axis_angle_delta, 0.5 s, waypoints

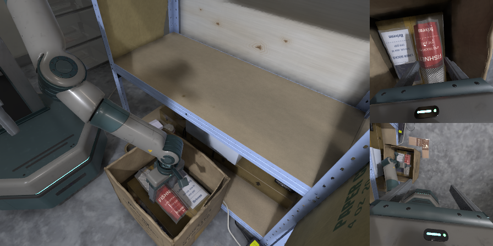R 656 -71 780, 0 0 -100, 0 -100 0, 128. L 645 219 214, -9 -14 -99, -4 -99 15, 84. Camera 946 17 979, -46 50 -73, 74 68 0

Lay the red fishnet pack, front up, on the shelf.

right rotation: -0.23 -0.96 0.13 0.1
left position: 2.2 5.5 18.1; rotation: 0.09 1.00 -0.03 14.2; gripper: 8.3
